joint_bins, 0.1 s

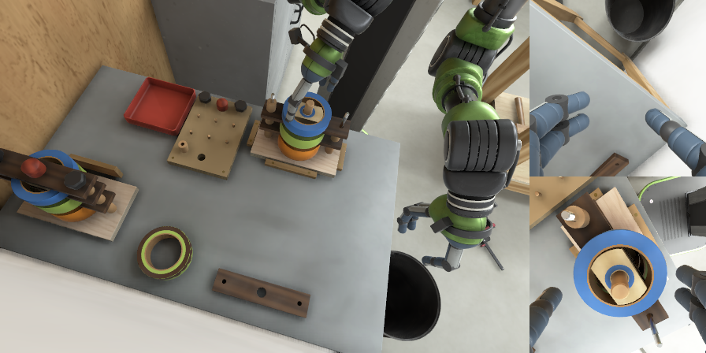R joints -44 3 125 -32 -100 -142, 400 9 1016, -2 -3 -100, -99 14 1, 108, tips 0 -63 146, 12 62 147, -12 62 147. L joints 10 3 113 -27 -79 -138, 523 348 960, 12 2 -99, 59 81 8, 52, tips 0 35 145, 12 -34 146, -12 -34 147. Torso joints 693. Base. Camera 820 149 1521, -38 -20 -91, -58 82 6

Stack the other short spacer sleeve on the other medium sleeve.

139 130 129 133 129 120 183 128 132 128 128 125 128 128 125 128 128 128 128 128 128 128 107 128 128 128 128 128 128 128 128 128 128 128 128 128
